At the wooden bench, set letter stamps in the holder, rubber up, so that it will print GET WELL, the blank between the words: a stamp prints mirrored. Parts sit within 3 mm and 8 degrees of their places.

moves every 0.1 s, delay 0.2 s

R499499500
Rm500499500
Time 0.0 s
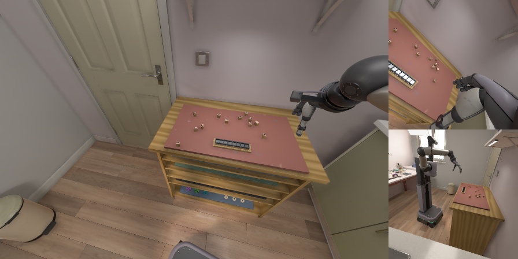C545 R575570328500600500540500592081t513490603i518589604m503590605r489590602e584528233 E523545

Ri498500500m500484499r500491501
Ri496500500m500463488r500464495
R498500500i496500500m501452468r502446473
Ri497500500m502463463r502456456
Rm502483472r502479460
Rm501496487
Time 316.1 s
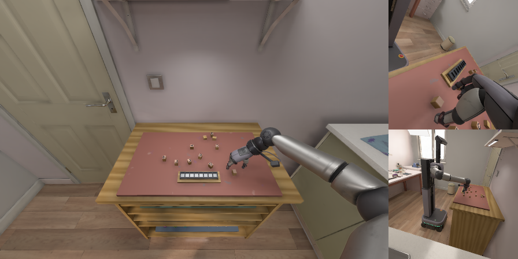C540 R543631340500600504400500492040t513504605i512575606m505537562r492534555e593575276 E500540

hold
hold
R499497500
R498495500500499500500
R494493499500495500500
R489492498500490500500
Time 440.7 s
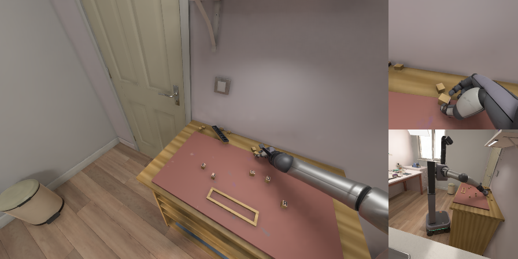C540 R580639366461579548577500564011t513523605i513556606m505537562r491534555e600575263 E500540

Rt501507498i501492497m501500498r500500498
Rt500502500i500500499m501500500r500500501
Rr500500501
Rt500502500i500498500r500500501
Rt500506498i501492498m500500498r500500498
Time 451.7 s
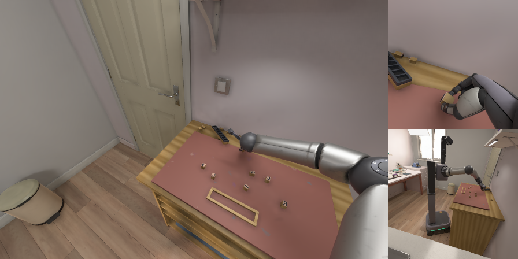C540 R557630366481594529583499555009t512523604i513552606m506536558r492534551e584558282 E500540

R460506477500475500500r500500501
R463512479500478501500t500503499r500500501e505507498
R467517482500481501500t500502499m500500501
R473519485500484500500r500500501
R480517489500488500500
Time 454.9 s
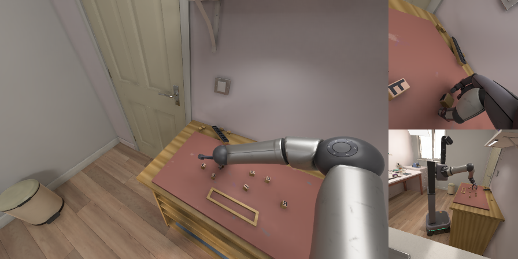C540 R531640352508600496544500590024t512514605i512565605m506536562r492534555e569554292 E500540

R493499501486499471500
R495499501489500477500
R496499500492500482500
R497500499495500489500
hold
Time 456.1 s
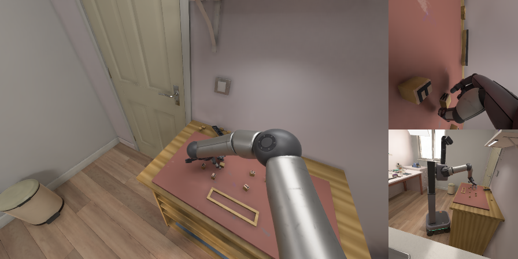C540 R530640352553581475543500590024t512514605i512564605m506536562r492534555e542558302 E500540

R500503499t500505500i500495500m499500500r500499500
R499502499t500504500i500496500
R499502499t500503500i500497500m500500501r500500501
hold
Rt501506498i501494498m500500498r500501498
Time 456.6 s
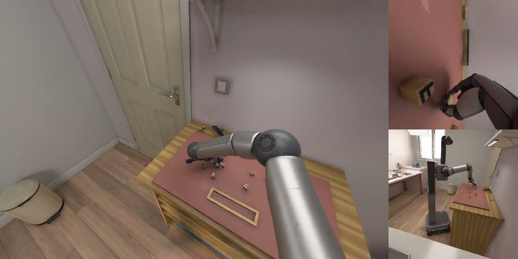C540 R530641352553581475543500590011t513523604i513557605m505536562r492533555e542558302 E500540

Rt500501500i500499500m500500501r500501500
Rt500504499i500496499m500500499r500500499
Rt500505499i500495499m500500498r500500498
hold
R500499499t500506499i501495499m500500497r500500498
Rm500500497r500500498
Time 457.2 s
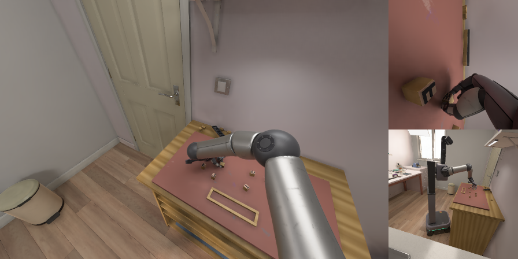C540 R530641352553581475543500590008t513525604i513554605m505536561r492534554e542558302 E500540

Rr500500498
Ri501494499m500500497r500500498
R499498499
R499495499r500501498
R499491499501500501500
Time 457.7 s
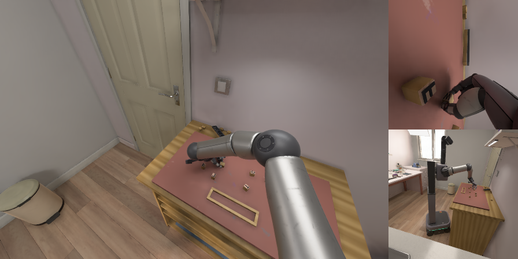C540 R530641352553581475543500590007t513526604i513554605m505536557r492534551e542558302 E500540

R500486499501500502500m500501499
R500485499503500506500t501505499i500495499e515490495
R501484498505500511500m500501500
R502487498508500517500i500496499
R503491498511500523500t501503499i501497499m500500501r500500501
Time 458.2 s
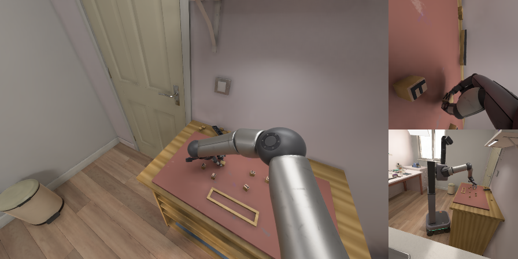C540 R530638352551582476543500590008t513525604i513554605m505537555r492535549e544556301 E500540

R503494497513500528500t500502499i500498499m500500502
R503496497514500531500m500499503r500499502e555496478
R504497496515500533500t500504499i500496499e559504474
R504499497516500535500t500506499i501494499m500500501
R504499497516500535500i501493499m500501498r500501499
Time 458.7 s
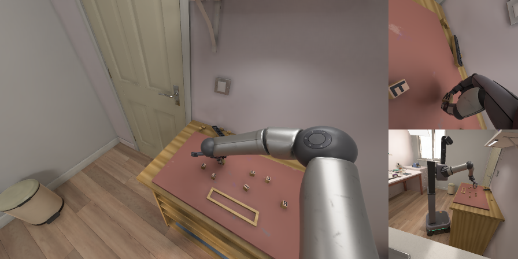C540 R530635352521597490543500590008t513525604i513555605m506537556r492535550e561551294 E500540

R504500497516500534500m500500498
R504500496515500531500t501506498i501493498m500500498r500501498
R503501496513500528500t501505499i501495499m500500499
R502500497511500524500t500504499i500496499
R501501498508500518500t500503499i500497499m500500501r500500501
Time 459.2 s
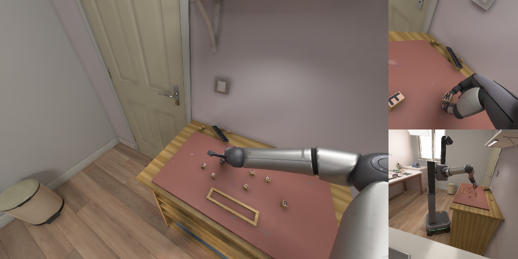C540 R531634352473595513543500590007t513525604i513554605m506537555r492535549e584558282 E500540

R501500499506500512500i500497499m500500502r500499502
Rt500502500i500498500m500500503
Rt500505499i501496499r500499502
Rt500507499i501494499m500500501r500500501
R499500500t500505499m500500499r500501499
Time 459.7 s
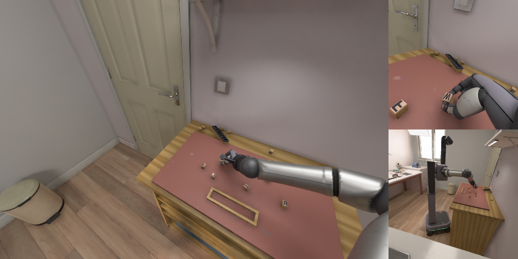C540 R531634352450583524543500590008t513525604i513554605m506537557r492535550e593566274 E500540

Ri500496499
Rt500502499i500497499r500500499
R499502499m500500501r500499501
R499505499500500501500t500502500i500498500m500500502r500499502
R499507499m500500503r500499502
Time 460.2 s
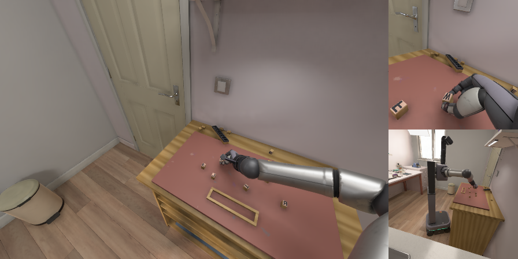C540 R531634352449583524543500590008t512525604i513554605m506537557r492535550e593567274 E500540

R500507500501500501500t501505499i501496499m500500501
R499507500t501503499i501496499
R499507500t501504499
R500506499t500503499
R502504498t500503500m500500501r500500501
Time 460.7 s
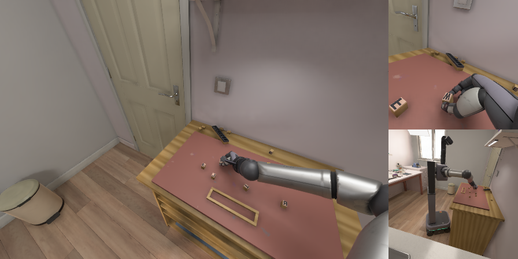C540 R531637352448582525543500590008t513525604i513554606m506537559r492534552e593568274 E500540

R504502497
R504501497i500498500
Rm499500501r500500501
Rt500503499
Rm500500501
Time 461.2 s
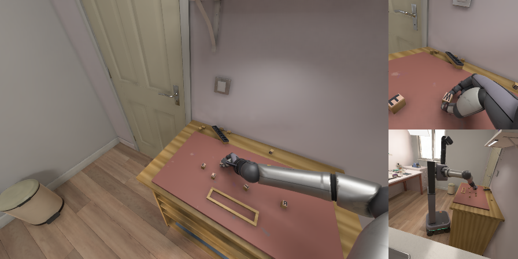C540 R532639351448582525543500590008t513525605i513554606m506537559r492534553e594570274 E500540

hold
Rt500502500m500500501
Rr500500501
Rt500501500i500499500
Rt500501500i500501500m500500499r500500499
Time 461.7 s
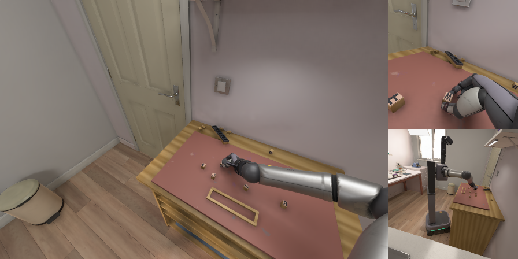C540 R532639351448582525543500590008t513525605i513555606m505537560r492534554e594570273 E500540

Rt500499500i500502500r500500499
Rt500497500i500503500
Rt500496500i500504500
Rt500492500i500507500m500500501r500500501
R499497500t500487499i500513499m500500502
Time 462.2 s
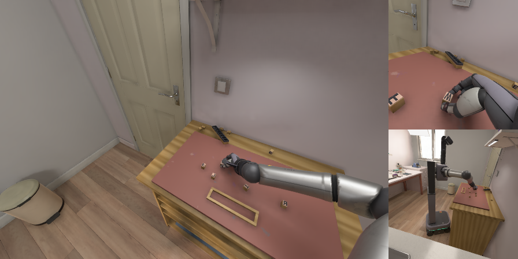C540 R532639351448582525543500590010t513524605i513556606m505537560r492534553e594570273 E500540

R499493500i500510499r500500502
R499488499
R499483499m500500501
R500478500500499500500
R503476501499498498500
